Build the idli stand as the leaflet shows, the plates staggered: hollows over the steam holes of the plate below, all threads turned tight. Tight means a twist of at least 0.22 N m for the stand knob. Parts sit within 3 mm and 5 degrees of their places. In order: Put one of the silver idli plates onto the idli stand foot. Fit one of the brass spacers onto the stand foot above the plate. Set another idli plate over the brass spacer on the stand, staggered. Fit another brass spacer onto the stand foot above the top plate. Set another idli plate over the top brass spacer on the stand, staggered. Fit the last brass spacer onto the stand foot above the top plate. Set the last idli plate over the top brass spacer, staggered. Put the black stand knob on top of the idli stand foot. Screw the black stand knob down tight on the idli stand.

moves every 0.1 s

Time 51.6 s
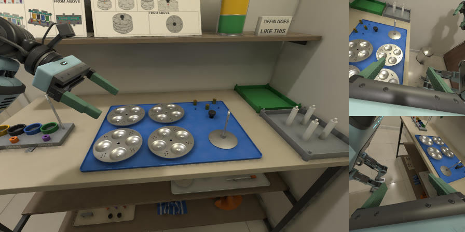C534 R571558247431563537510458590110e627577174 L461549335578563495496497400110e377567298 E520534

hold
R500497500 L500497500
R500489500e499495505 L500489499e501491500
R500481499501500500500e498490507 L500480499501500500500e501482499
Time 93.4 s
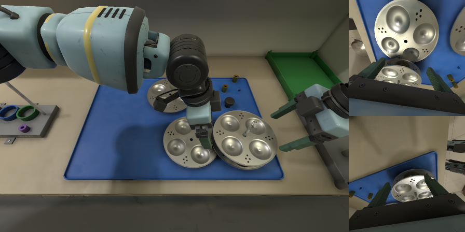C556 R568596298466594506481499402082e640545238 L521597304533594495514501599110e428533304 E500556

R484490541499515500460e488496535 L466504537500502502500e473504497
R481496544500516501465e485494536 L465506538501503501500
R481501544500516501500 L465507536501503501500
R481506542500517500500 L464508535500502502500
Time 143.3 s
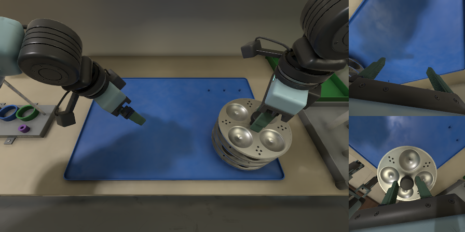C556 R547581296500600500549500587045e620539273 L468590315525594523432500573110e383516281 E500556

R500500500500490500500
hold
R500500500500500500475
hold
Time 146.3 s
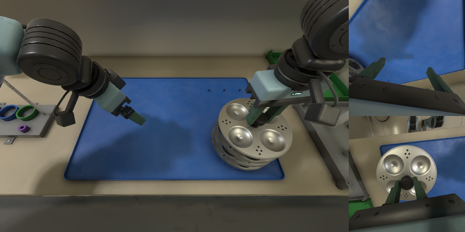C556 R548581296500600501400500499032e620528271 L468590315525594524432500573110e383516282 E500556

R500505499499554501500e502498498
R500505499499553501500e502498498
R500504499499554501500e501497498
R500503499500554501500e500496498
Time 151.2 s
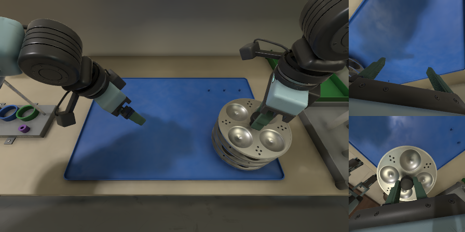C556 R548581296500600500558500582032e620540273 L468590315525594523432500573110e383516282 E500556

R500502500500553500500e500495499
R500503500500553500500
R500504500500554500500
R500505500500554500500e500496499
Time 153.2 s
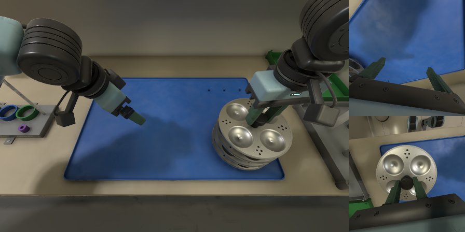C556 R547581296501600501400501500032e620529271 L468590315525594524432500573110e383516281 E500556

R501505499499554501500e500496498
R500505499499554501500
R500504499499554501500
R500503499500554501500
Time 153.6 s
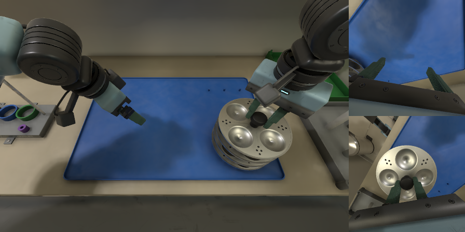C556 R548581296501600500431500573032e620527271 L468590315525594524432500573110e383516281 E500556

R500502499500554501500e501494497
R500501499500550501513
R500501499500532501500
hold
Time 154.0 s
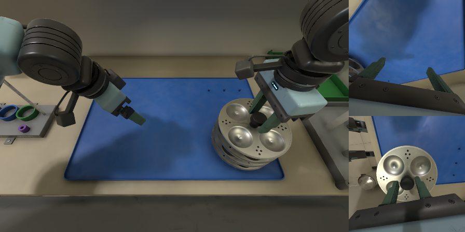C556 R548582296500600500492500600045e621526270 L468590315525594523432500573110e383516281 E500556

R500500501
R500500501500496500500
R500499500500477500500
R500498500501457500500
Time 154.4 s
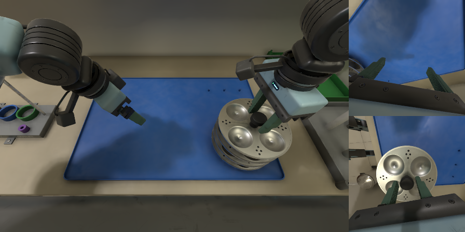C556 R548581296500600500479500598045e621526270 L468590315525594523432500573110e383516281 E500556

R500499500501448500500e500504501
R500500500500446499500
R500500500500447499500
R500501500500446500500e499503501
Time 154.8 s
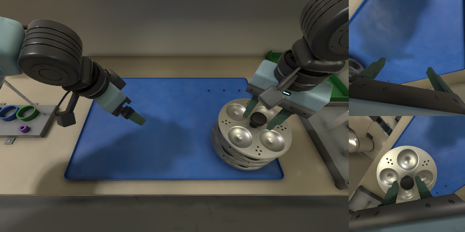C556 R548581296500600500415500552045e621529271 L468590315525594523432500573110e383516282 E500556

R500500500500446500500
R500500500500446500500
R500500500500447500500
R500500500500446500500e500504501
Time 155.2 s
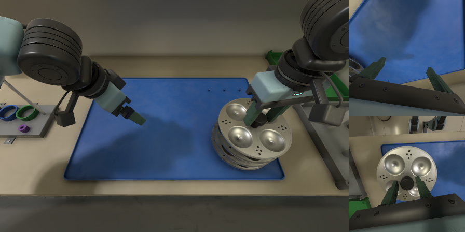C556 R548581296500600500403500474045e621531271 L468590315525594524432500573110e383516281 E500556

R500500500500446500500
R500500500501446500500
R500501500501446500500e500503500
R500501500500446500500
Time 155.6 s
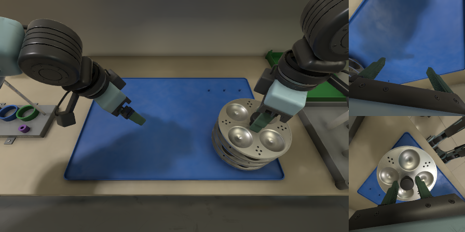C556 R548581296500600500453500412045e621533272 L468590315525594523432500573110e383516282 E500556

R500500500500446499500
R500500500500446500500e500504501
R500500500500446500500
R500500500501447500500
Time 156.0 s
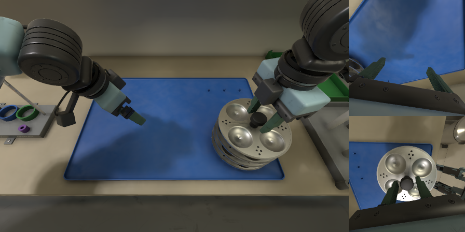C556 R548581296500600500533500406045e621535272 L468590315525594524432500573110e383516282 E500556

R500500500501446500500e499504501
R500500500500446500500
R500500500500446500500
R500500500500446500500e499502501
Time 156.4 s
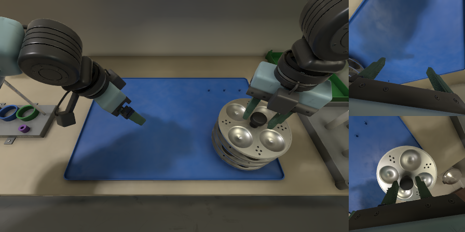C556 R548581296500600500592500460045e620538273 L468590315525594523432500573110e383516282 E500556

R500500500501446500500
R500500500501447500500
R500501500500446500500e499503501
R500500500500446500500
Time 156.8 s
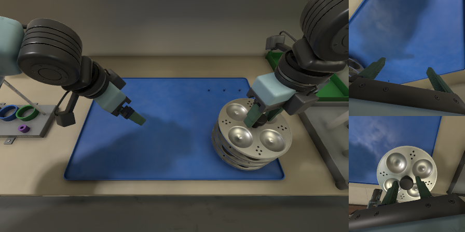C556 R547581296500600500592500539045e620538273 L468590315525594523432500573110e383516281 E500556

R500500500500446500500
R500500500500450500500
R500500500500469500500
hold
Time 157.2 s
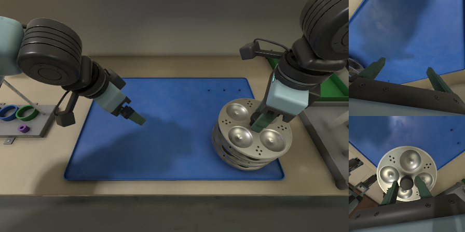C556 R547581296500600500547500588045e620541274 L468590315525594523432500573110e383516281 E500556

hold
R500500500501500500475
hold
R500500500500500500500
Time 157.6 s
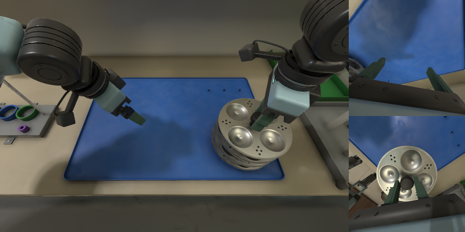C556 R548581296500600500546500589033e620541273 L468590315525594523432500573110e383516281 E500556

hold
hold
hold
R500501500500523500500e500494499
R500502500500546500500
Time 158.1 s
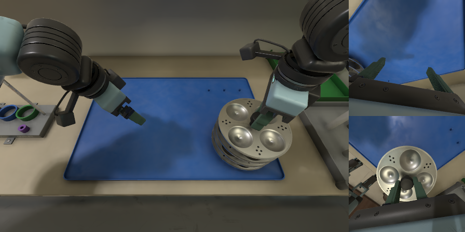C556 R547581296500600500558500582032e620540273 L468590315525594524432500573110e383516281 E500556

R500502500499553500500
R500503500499553500500
R500504500500554500500e501497499
R500505500500555501500e501497498
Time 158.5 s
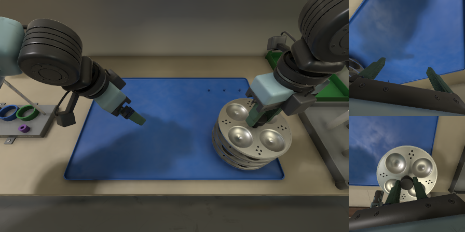C556 R547581296500600500599499514032e620538273 L468590315525594524432500573110e383516282 E500556

R500505500500554501500e501496498
R500505500499553501500
R500505500499554501500
R500505500500555501500
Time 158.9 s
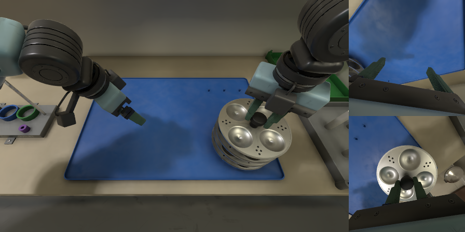C556 R547582296500600500578500438032e620537273 L468590315525594523432500573110e384516282 E500556

R500505500500555500500e501496499
R500505500500554501500e501496498
R500505500500554501500e502499498
R500505500499554500500e502498499
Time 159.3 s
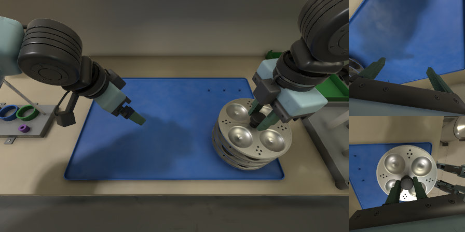C556 R547582296500600500508500400032e620535273 L468590315525594524432500573110e383516282 E500556

R501505500499554500500e501497499
R501505500500554500500e501498499
R501505500499555500500e501498499
R501505500499554500500e500498499
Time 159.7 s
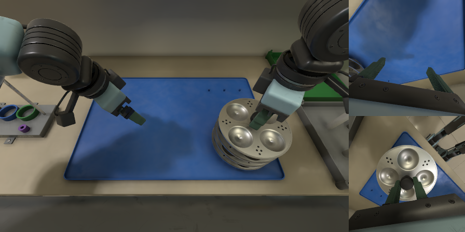C556 R547582296500600500432500426032e621533272 L468590315525594524432500573110e384516282 E500556

R500505500499554500500e501497499
R500505500499554501500e502498498
R500505499500554501500e502499498
R500505499500553501500e502499498
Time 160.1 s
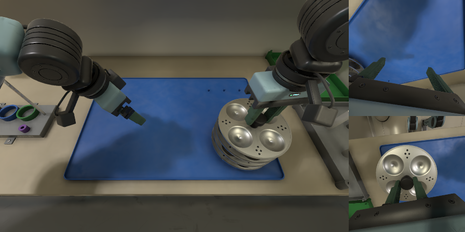C556 R547582296501600501400501499032e620531272 L468590315525594524432500573110e383516282 E500556

R500505499499554501500e502498498
R500505499499554501500e502498498
R500504499499554501500e501497498
R500503500500554501500e501496498
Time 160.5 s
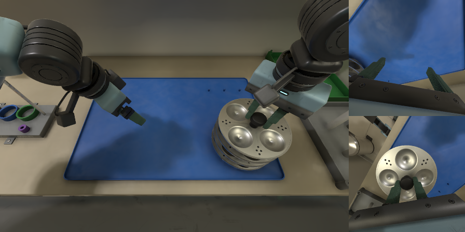C556 R548581296501600500432501573032e620528271 L468590315525594523432500573110e383516282 E500556

R500502500500553501500
R500501500500550501513
R500501500500532501500
hold
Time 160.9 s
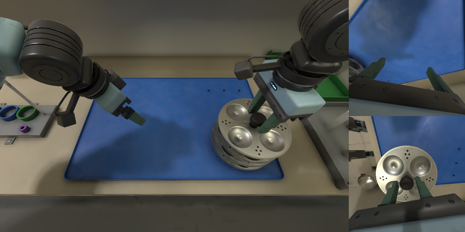C556 R548582296500600500492500600045e621528271 L468590315525594523432500573110e383516282 E500556

hold
R499500500500496500500
R499499500500479500500
R500499500501460500500e499500500
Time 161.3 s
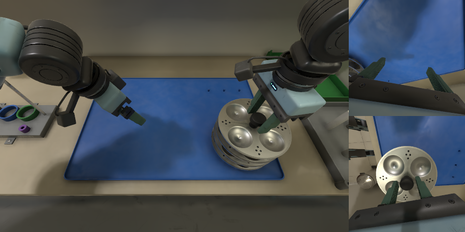C556 R547582296500600500479500598045e620528271 L468590315525594524432500573110e383516282 E500556

R500499500501451500500
R500499499500449500500
R500500500500450500500
R500501500500450500500e500504501
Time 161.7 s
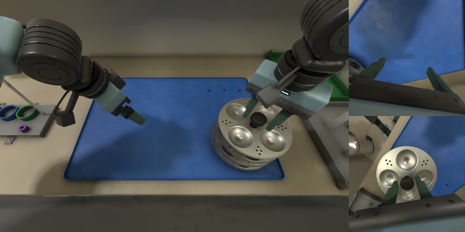C556 R547581296500600500418500557045e621530271 L468590315525594524432500573110e383516281 E500556

R500501500500449499500
R500500500500449500500
R500500500500449500500e500504501
R500500500501449500500
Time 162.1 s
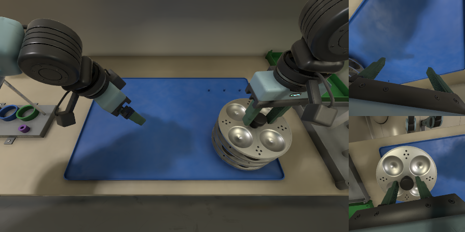C556 R547582296500600500401500483045e621532272 L468590315525594523432500573110e383516282 E500556

R500500500501450500500
R500500500500450500500e500504502
R500500500500449500500
R500500500500449499500e499503502
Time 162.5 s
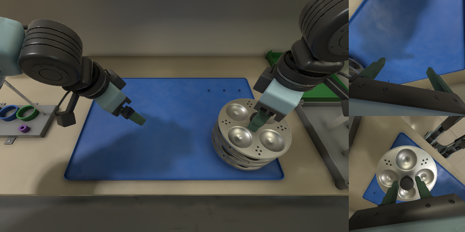C556 R547582296500600500441500419045e621534272 L468590315525594523432500573110e383516282 E500556

R500501500500449499500
R500500500500450500500
R500500500500450500500e501502500
R500500500501450500500
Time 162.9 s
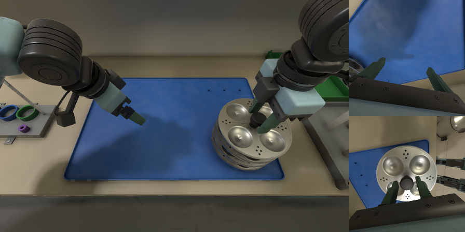C556 R547582296500600500514500401045e620535272 L468590315525594523432500573110e383516281 E500556

R500500500501449500500
R500500500500453500500
R500500500500470500500e500500500
R500500500500490500500
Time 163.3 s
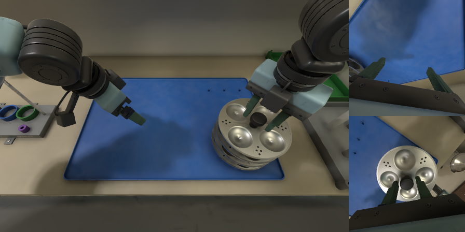C556 R547581296500600500570500429045e620537273 L468590315525594523432500573110e383516281 E500556

hold
R500500500500500500475
hold
hold
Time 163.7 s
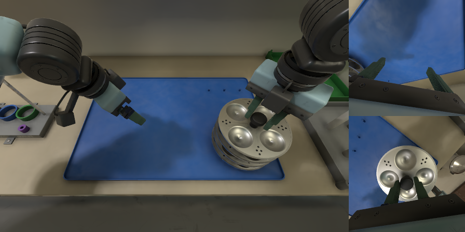C556 R547581296500600500572500430033e620536273 L468590315525594523432500573110e383516281 E500556

hold
hold
hold
R500501500500521500500
R500502500500541500500
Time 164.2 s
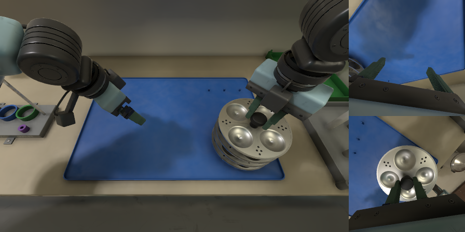C556 R547581296500600500562500422032e620536273 L468590315525594523432500573110e383516281 E500556

R500503500500547500500
R500504500499548500500e501497499
R500505500499548500500e500494499
R500505500499548500500
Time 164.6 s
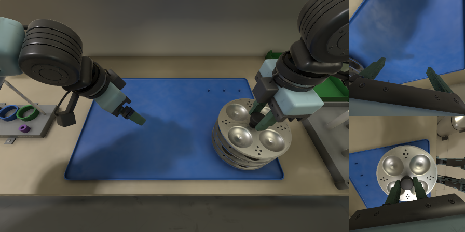C556 R547582296500600500495500400032e620535273 L468590315525594524432500573110e383516282 E500556

R500506500499548500500
R500507500499548500500
R500507499499548501500
R500508499499546501500e501498499
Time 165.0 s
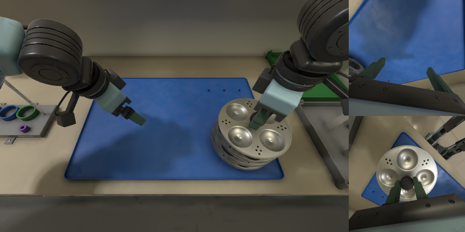C556 R547582296500600501430501429032e621534272 L468590315525594524432500573110e384516282 E500556

R500508499499539500500
R500508499499531500500
R500508499499528501500
R500508499499527501500
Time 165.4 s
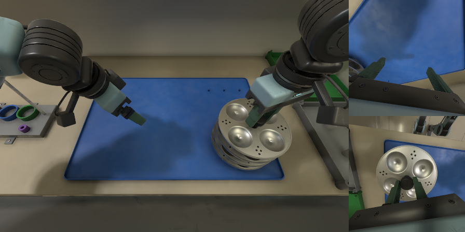C556 R547582296500600501404501473032e621532272 L468590315525594524432500573110e384516282 E500556

R500508499499527501500
R500508499499527501500
R500508499499528501500e500500499
R500508499499527501500e500499499
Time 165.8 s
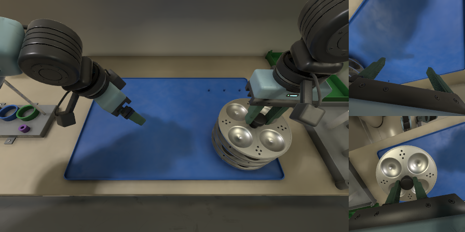C556 R547582296501600501401500513032e621531272 L468590315525594524432500573110e383516282 E500556

R500508499499527501500e500499499
R500508499499528501500
R500508499499528501500
R499507499499528501500
